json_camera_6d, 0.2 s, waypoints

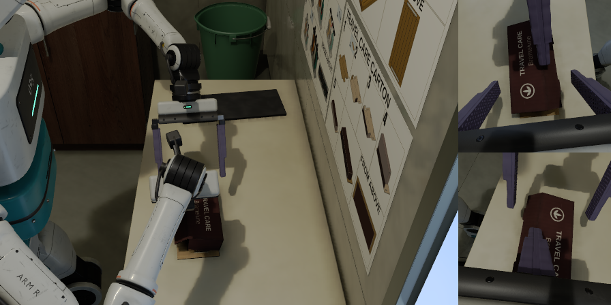R -99 98 1092, -9 23 97, 99 -8 11, 0. L -84 48 1123, 6 99 14, -99 8 -12, 126. Base. Camera 853, 1 -76 -65
{"right": {"position": [-0.099, 0.098, 1.092], "rotation": [-0.106, -0.970, 0.219, 0.990, -0.082, 0.114], "gripper": 0.000}, "left": {"position": [-0.084, 0.048, 1.123], "rotation": [0.124, 0.128, -0.984, -0.990, 0.077, -0.115], "gripper": 0.126}, "base": [0.000, 0.000, 0.000]}

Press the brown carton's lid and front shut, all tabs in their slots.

{"right": {"position": [-0.098, 0.101, 1.094], "rotation": [-0.099, -0.970, 0.220, 0.991, -0.077, 0.108], "gripper": 0.000}, "left": {"position": [-0.083, 0.065, 1.138], "rotation": [0.108, 0.130, -0.986, -0.992, 0.085, -0.097], "gripper": 0.126}, "base": [0.000, 0.000, 0.000]}
